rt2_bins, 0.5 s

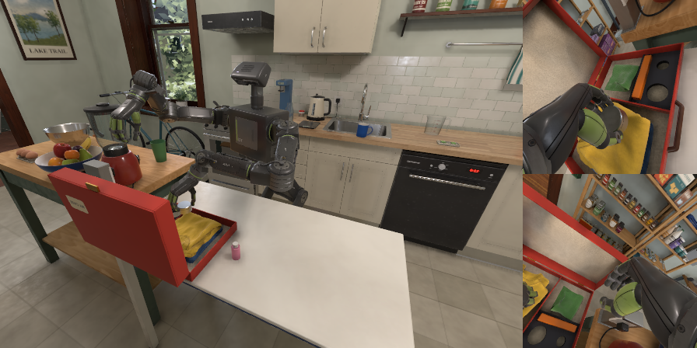R 608 -66 1198, 9 4 -100, 96 27 9, 21, tips 15 29 124, 21 65 125, 4 65 125, -12 66 121, -28 68 109. L 513 73 928, 1 0 -100, -91 42 -1, 48, tips 15 -14 124, 21 -77 125, 4 -77 126, -13 -71 122, -28 -73 109. Base. Camera 857 850 1469, -64 -62 -45, -70 71 1

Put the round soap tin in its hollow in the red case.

0 128 128 128 128 128 128 198 128 128 128 128 128 128 128 128 128 128 128 128 128 128 128 126 76 118 127 130 114 166 128 128 128 128 128 128 128 128 128 128 128 128 128 128 128 128 128 128
